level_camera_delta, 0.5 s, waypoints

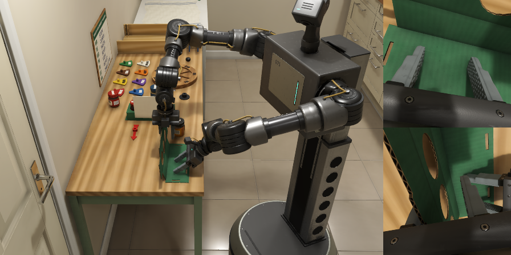R -116 1025 1349, 0 100 0, 100 0 -2, 37. L -74 1124 1273, -76 65 0, 1 0 100, 60. Base. Camera 1141, -1 59 81, 100 1 0

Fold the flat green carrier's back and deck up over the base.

R499501500500500500463 L500512499500500497500 B500500500
